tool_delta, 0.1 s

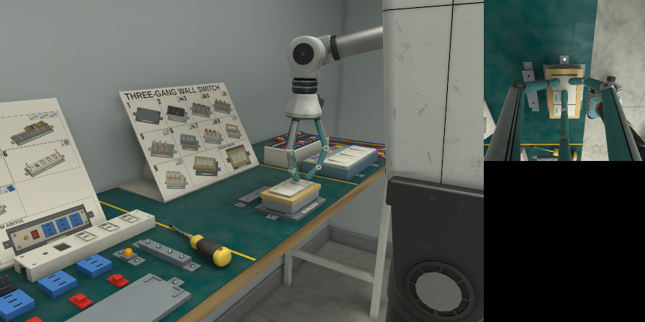R 146 290 903, 0 100 0, 39 0 -92, 21, tips 0 -17 199, 15 8 199, -15 9 200. Base. Camera 359, 0 27 96, 100 -1 0

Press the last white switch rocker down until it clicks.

R502499500500500500501t500499500i500500500m500500500
